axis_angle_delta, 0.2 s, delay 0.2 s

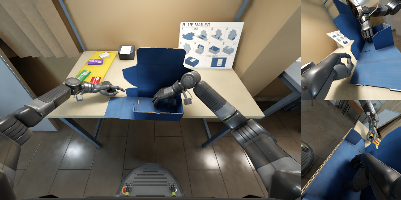R 468 -70 797, -1 0 -100, 8 100 0, 53, tips 15 14 124, 21 84 125, 4 80 124, -13 81 122, -27 84 109. L 548 217 789, 1 -49 -87, -44 78 -45, 0, tips 32 -78 94, 29 -110 121, 6 -40 65, -10 -38 59, -22 -37 55. Base. Head 0 49. Camera 104 2 1336, 60 0 -80, 0 -100 0

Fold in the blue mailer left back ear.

right position: -0.1 -0.3 -1.2; rotation: -0.92 0.40 0.00 0.7; gripper: 5.4; thumb: 0.0 -0.1 0.0; index: 0.0 -0.2 0.1; middle: 0.0 0.1 0.0; ring: 0.0 -0.1 0.0; little: 0.0 -0.1 0.0
left position: -0.2 -3.6 -0.3; rotation: -0.96 0.27 0.06 2.1; thumb: 0.0 0.0 0.0; index: 0.0 -0.1 0.0; middle: 0.0 0.0 0.0; ring: 0.0 0.0 0.0; little: 0.0 0.0 0.1
base: 0.0 0.0 0.0
